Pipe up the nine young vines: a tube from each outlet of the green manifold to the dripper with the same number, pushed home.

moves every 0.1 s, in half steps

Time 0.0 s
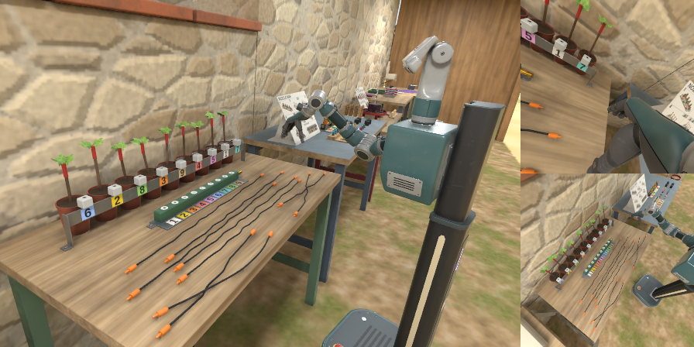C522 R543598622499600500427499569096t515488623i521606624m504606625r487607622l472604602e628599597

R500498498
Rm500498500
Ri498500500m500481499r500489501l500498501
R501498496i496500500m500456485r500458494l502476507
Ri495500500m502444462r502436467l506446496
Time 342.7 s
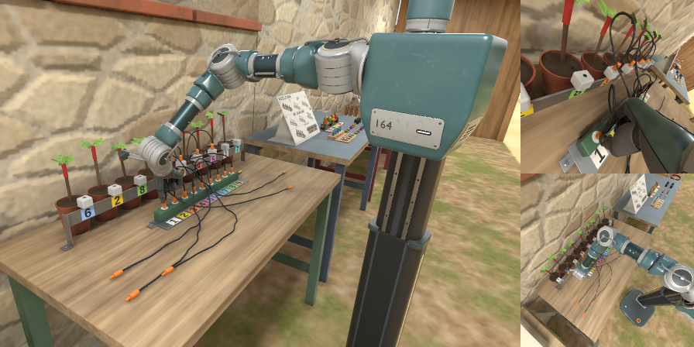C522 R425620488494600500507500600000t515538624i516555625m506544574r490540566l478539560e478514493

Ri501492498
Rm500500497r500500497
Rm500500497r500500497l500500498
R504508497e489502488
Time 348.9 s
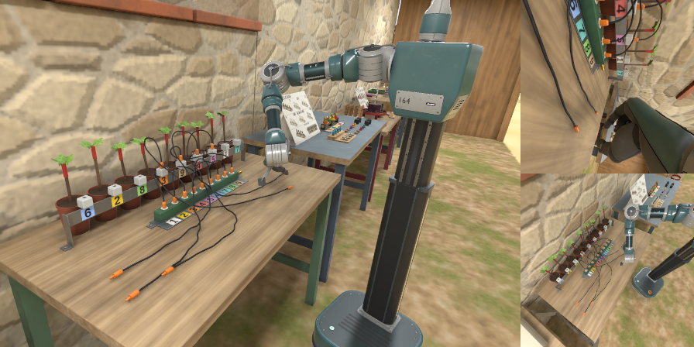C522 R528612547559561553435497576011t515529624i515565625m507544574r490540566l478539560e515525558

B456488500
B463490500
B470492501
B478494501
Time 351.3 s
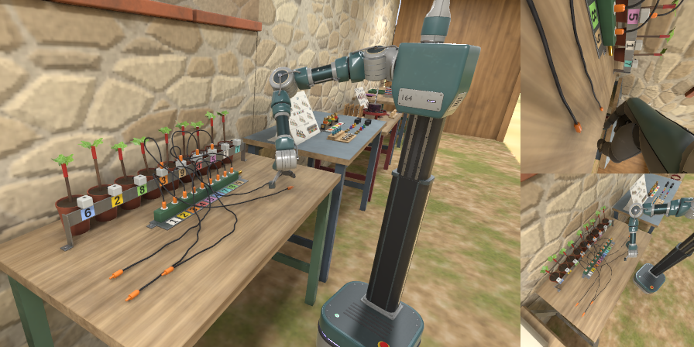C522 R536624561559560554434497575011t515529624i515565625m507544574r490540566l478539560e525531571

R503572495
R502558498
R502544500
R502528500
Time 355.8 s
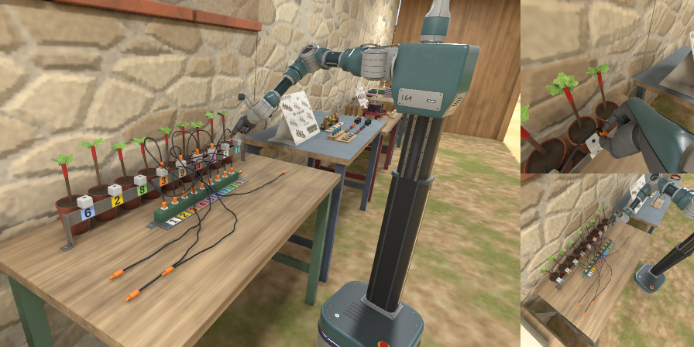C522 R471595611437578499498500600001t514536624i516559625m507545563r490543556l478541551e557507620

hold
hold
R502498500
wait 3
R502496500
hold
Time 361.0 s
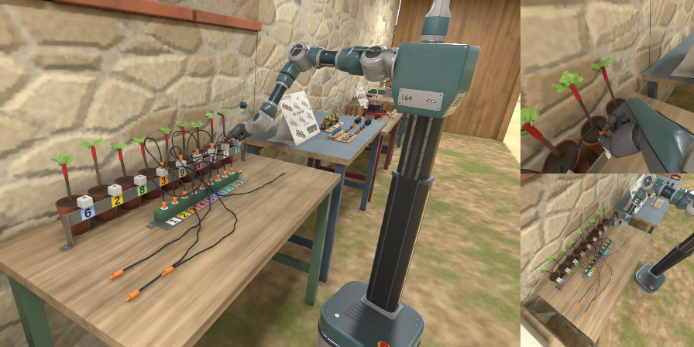C522 R465601609423564499499500600000t515538623i516559625m507545563r490543557l478542551e544506610

R506508501t504527487
R506512499
R504514499r500500499
R504512499
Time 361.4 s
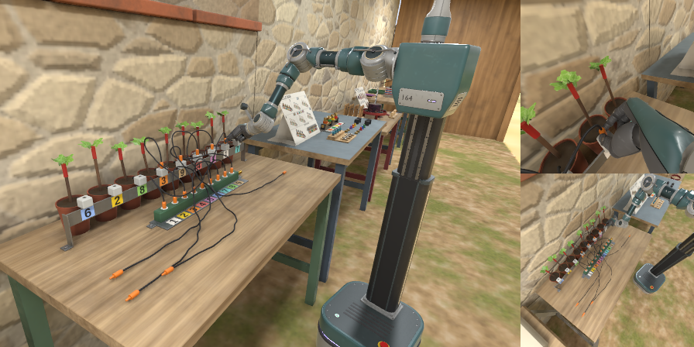C522 R465602609423563499499500600000t516539623i517559625m507545563r490543556l478541551e544507610

hold
R500502498
R498496498
R498496498
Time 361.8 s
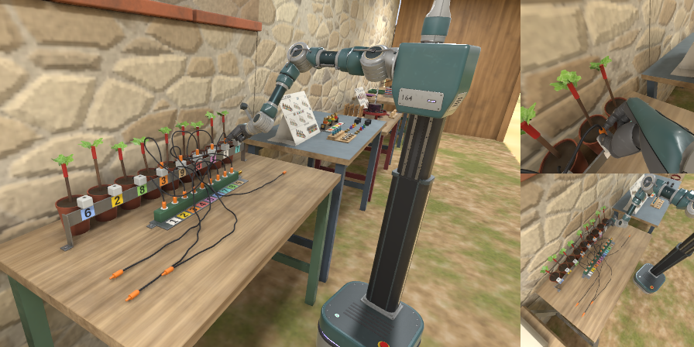C522 R465602610423564499499500600000t515539623i516559625m507545563r490543556l478541551e544507610

Ri505472487m500500499
hold
hold
R502498500t502520492i504479491
R502496500500500498500t501507498i501493498
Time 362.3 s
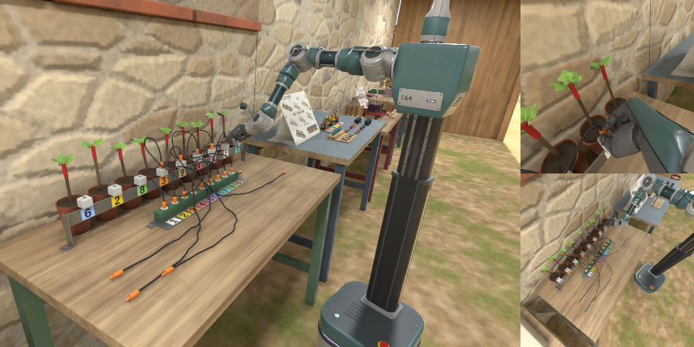C522 R465601610423564499498500600000t515539623i516559625m507545562r490543556l478541551e544507610

R502494498501500496500t500499500i500501500
R500492500500500490500t500499500i499501500
R496486501502500469500t500499500i499502500
R492478502502500449500t501498500i500502500
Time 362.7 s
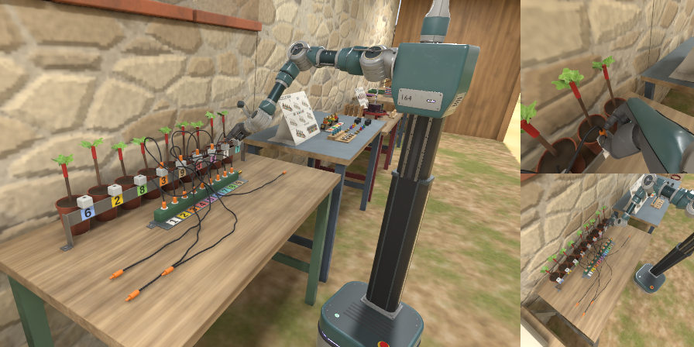C522 R465601610428569499498500600002t514536624i516561626m507545562r490543556l478541551e545505611

R488474502501500434500t501497499i500504499
R486476503501500426500t501497499i500502499
R487482499501500426500
R489488496500500431500t500497501m500499505r500498504l500499501
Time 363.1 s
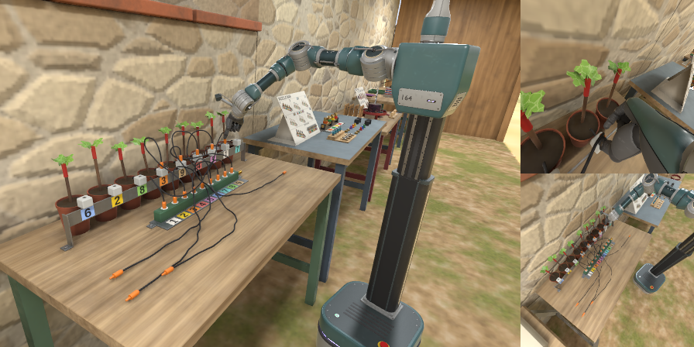C522 R463597611473596500499500600006t515533623i515564625m507545562r490543556l478541551e544506609

R495494497500498451500m499499508r500499503l501498505
R502498498499498478500t500498501m499499508r500498507l500499504
Rr500500504l500499503
Ri500500501m500501503r500500504l500500502
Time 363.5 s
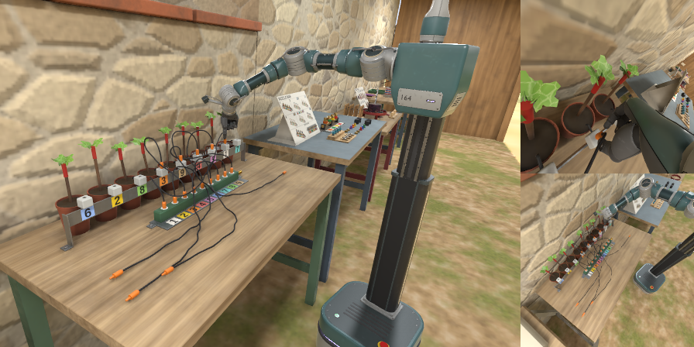C522 R463597610495600499499501600008t515530624i515564625m506543570r490541562l478540555e540511605

Rt500499501m500500502r500500502
Rm500500502r500500502l501500502
Rt500503500i500496500m500500503r500499503l501499503
R502498498t500506500i500494500
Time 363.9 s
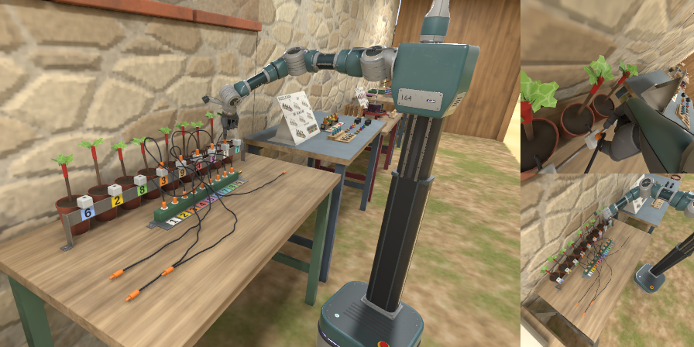C522 R463597610495600499498500600009t515530625i515564626m506543573r490541565l479539558e540511605

R500498498i500493500l500500502
Rt501505500i501493500
Rt501505500i501493500
Rt500505500i501493500
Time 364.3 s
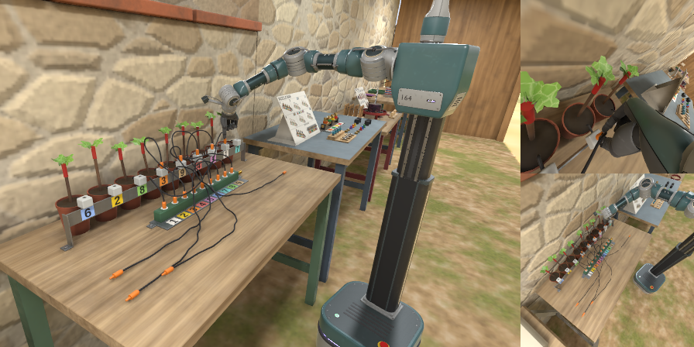C522 R463597610494600500498500600000t515536625i516556626m506544574r490541566l478539560e539511605

Rt500505500i501493499
R504502499t500506500i501492498
R504506499t500508499
R504512499t500507498m500500499
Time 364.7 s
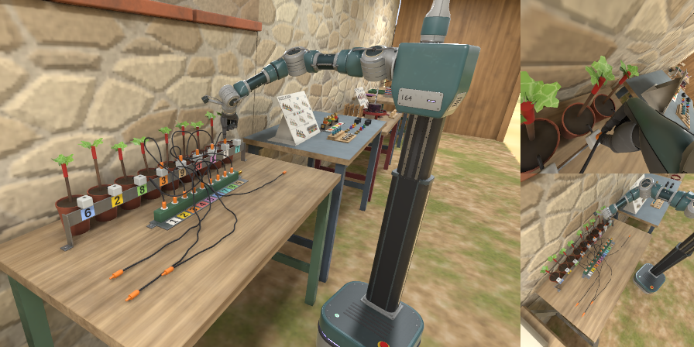C522 R463597610494600500498500600000t515538626i516554626m506544574r490541566l478539560e539511605

R504516497t501512496i502488496m500500497r500500497l501500498
R504516497t501515494i503484494
R504514497500500498500t500512496i502488496m500500497r500500497l501500497
Rt500511497i502490497m500500497r500500497
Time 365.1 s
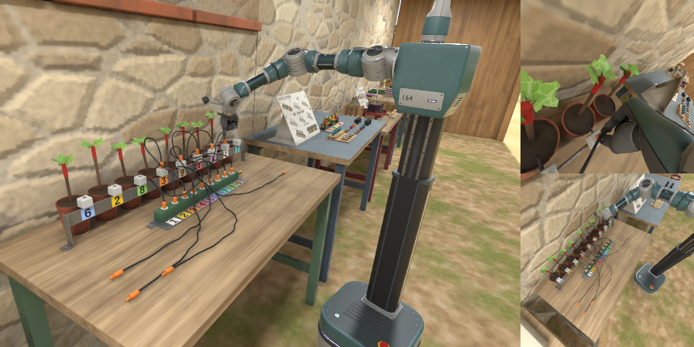C522 R463597610494600500499500600000t516538625i517552626m506544571r490540564l479539557e539512604

Rt499513497i501490497m500500497r500500497l500500498
R503514495m500500497l500500498
R505516495r500501498l500501498
R507520494
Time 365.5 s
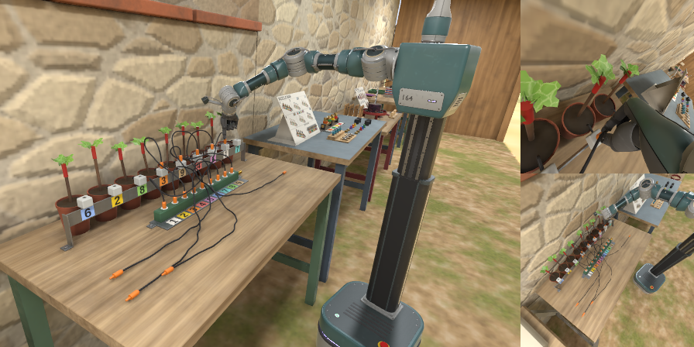C522 R463597610494600500499500600000t515540625i516554626m506544568r490541561l479540555e539512604

R507526494m500500499
R507530494
R505526495
R505528493
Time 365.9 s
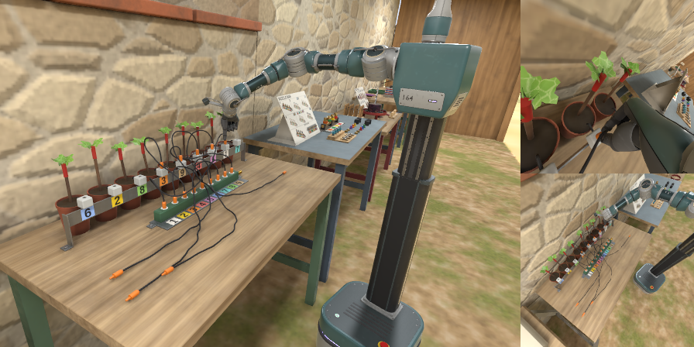C522 R463599610494600500499500600000t515540625i516554626m506544567r490541560l479540554e539512604

hold
R505522493
R506506499
R504492501
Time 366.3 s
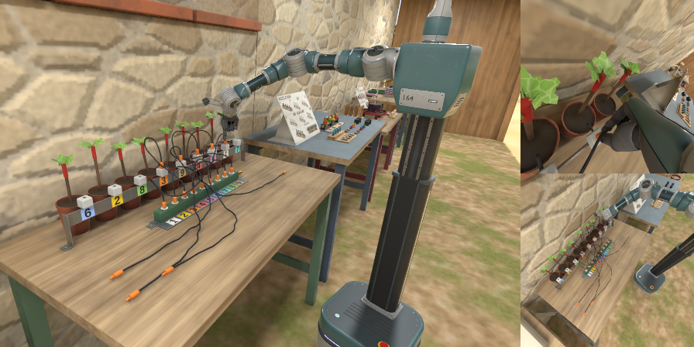C522 R463598610494600500499500600000t515540625i516554626m506544567r490541560l479540554e539512604

R505492503
Rt500511496i502487496
R506496501t501513495i503486495m500500499r500501499l500500499
Rt501514495i503484495m500500498r499501498l500501498
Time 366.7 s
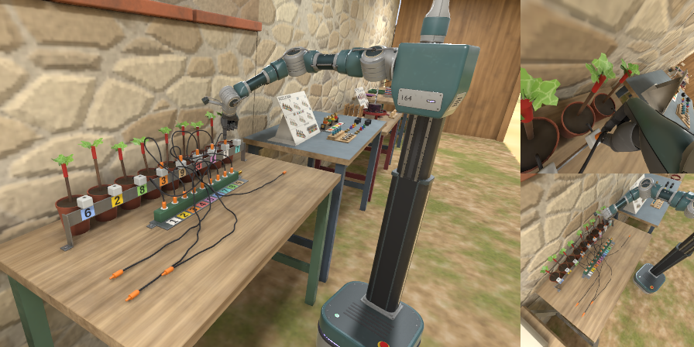C522 R463598610495600499499500600000t516539626i516553626m506544567r490541560l479540554e539511605

Rt500513496i502487496m500501497r499501497
Rt499510497i500491497
R504496501m500500501r500500499
Ri501491497r500500501l500499501
hold
